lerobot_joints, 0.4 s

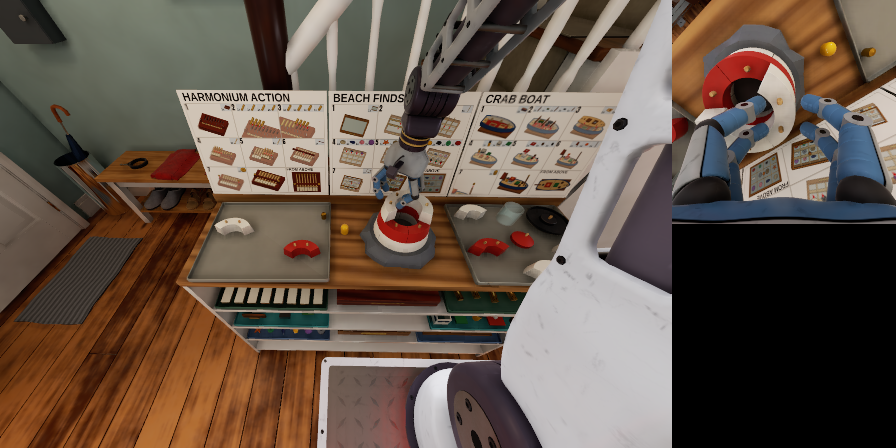R joints -4 18 120 6 39 -57, 742 49 151, 4 7 -100, 55 83 8, 38, tips 18 -27 146, 18 27 146, -18 27 146, -18 -27 146. Torso joints 404. Base. Camera 292 191 552, 66 1 -76, 2 -100 0
{"j1.pos": -4.0, "j2.pos": 17.9, "j3.pos": 120.3, "j4.pos": 6.1, "j5.pos": 39.5, "j6.pos": -56.9, "grip.pos": 30, "thumb_x.pos": 17.9, "thumb_y.pos": -27.3, "thumb_z.pos": 146.2, "index_x.pos": 18.4, "index_y.pos": 26.9, "index_z.pos": 146.1, "middle_x.pos": -18.4, "middle_y.pos": 27.4, "middle_z.pos": 146.3, "ring_x.pos": -18.4, "ring_y.pos": -27.2, "ring_z.pos": 146.0, "t1.pos": 403.8, "forward.pos": 0.0, "left.pos": 0.0, "turn_left.pos": 0.0}

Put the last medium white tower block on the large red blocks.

{"j1.pos": -12.2, "j2.pos": 17.4, "j3.pos": 116.0, "j4.pos": 4.1, "j5.pos": 45.4, "j6.pos": -64.0, "grip.pos": 32, "thumb_x.pos": 17.9, "thumb_y.pos": -27.4, "thumb_z.pos": 146.5, "index_x.pos": 18.4, "index_y.pos": 27.6, "index_z.pos": 147.0, "middle_x.pos": -18.4, "middle_y.pos": 27.7, "middle_z.pos": 146.2, "ring_x.pos": -18.4, "ring_y.pos": -28.2, "ring_z.pos": 147.0, "t1.pos": 403.8, "forward.pos": 0.0, "left.pos": -0.1, "turn_left.pos": 0.0}
